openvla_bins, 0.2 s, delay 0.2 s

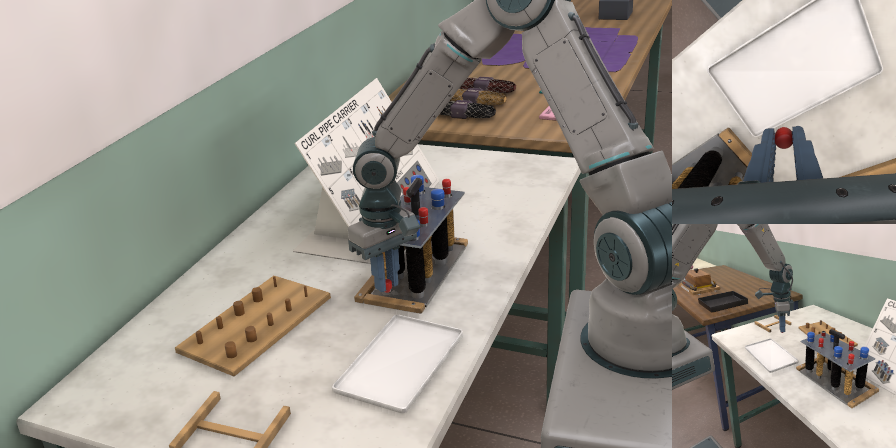R 87 99 1470, 10 88 46, -82 34 -47, 16. Base. Camera 906, -10 -88 -46

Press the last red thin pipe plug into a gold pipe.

127 97 157 128 128 128 1 128 128 128
